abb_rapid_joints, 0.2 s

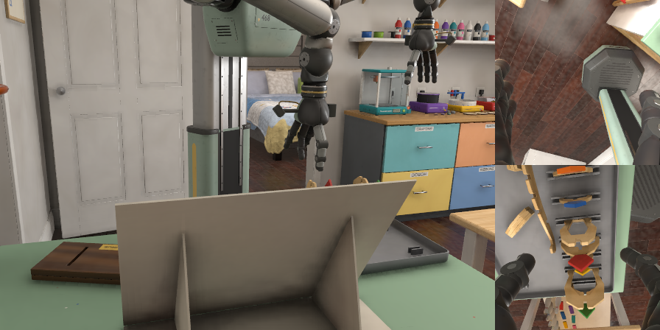R joints 89 41 -112 122 -71 -12 19, 402 -182 195, 0 0 -100, -86 51 0, 89, tips 0 -54 145, 23 103 129, 0 52 147, -23 101 131. L joints 132 65 -129 124 -81 14 -126, 424 351 370, 0 0 -100, 0 -100 0, 126, tips 0 76 145, 23 -74 147, 0 -74 147, -23 -74 147. Torso joints 841. Base. Camera 1003 -1040 439, -67 70 -25, 72 69 1
T_ROB_R: MoveAbsJ [89.2,41.2,-111.6,121.6,-71.4,-11.9,19.3], vmax, fine, tool0;
T_ROB_R: g_MoveTo 88.9;
T_ROB_R: Set_thumb [0.0,-54.4,145.1];
T_ROB_R: Set_index [23.0,103.1,128.6];
T_ROB_R: Set_middle [0.0,52.2,146.6];
T_ROB_R: Set_ring [-23.0,100.7,131.0];
T_ROB_L: MoveAbsJ [132.5,64.6,-129.2,123.8,-80.7,14.1,-125.7], vmax, fine, tool0;
T_ROB_L: g_MoveTo 126.1;
T_ROB_L: Set_thumb [0.0,75.7,144.9];
T_ROB_L: Set_index [23.0,-74.1,146.5];
T_ROB_L: Set_middle [0.0,-74.1,146.5];
T_ROB_L: Set_ring [-23.0,-74.1,146.5];
Set_torso [840.8];
Set_base [0.0,0.0,0.0];

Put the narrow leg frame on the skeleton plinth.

T_ROB_R: MoveAbsJ [87.4,39.9,-111.9,119.7,-70.0,-13.7,17.8], vmax, fine, tool0;
T_ROB_R: g_MoveTo 89.0;
T_ROB_R: Set_thumb [0.0,-54.1,145.1];
T_ROB_R: Set_index [23.0,103.4,129.1];
T_ROB_R: Set_middle [0.0,52.5,146.6];
T_ROB_R: Set_ring [-23.0,103.3,128.4];
T_ROB_L: MoveAbsJ [132.5,64.6,-129.2,123.8,-80.8,14.1,-125.7], vmax, fine, tool0;
Set_base [0.1,0.0,0.0];
